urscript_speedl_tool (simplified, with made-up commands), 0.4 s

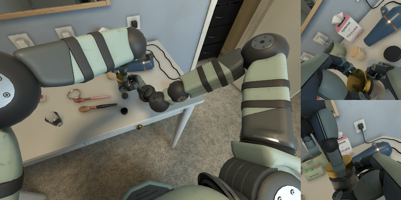R -111 421 407, -91 36 21, 23 1 97, 42, tips 15 11 104, 17 66 105, 4 66 105, -11 64 102. L -115 381 410, -1 100 0, 54 1 -84, 38, tips 12 -11 105, 21 -62 105, 5 -62 105, -9 -35 47. Camera 542, 0 80 61, 100 0 0

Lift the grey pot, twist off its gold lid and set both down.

right: speedl(in_tool([0.000, 0.003, -0.002, -0.01, 0.00, 0.01]), a=5)
right: rq_move(170)
right: set_thumb([-0.002, -0.005, 0.003])
right: set_index([0.000, 0.000, 0.000])
right: set_middle([0.000, 0.000, 0.000])
right: set_ring([0.000, 0.000, 0.000])
left: speedl(in_tool([-0.007, 0.001, -0.022, 0.00, 0.00, 0.01]), a=5)
left: rq_move(181)
left: set_thumb([0.000, 0.003, 0.000])
left: set_index([0.000, 0.000, 0.000])
left: set_middle([0.000, 0.000, 0.000])
left: set_ring([0.000, -0.002, 0.000])
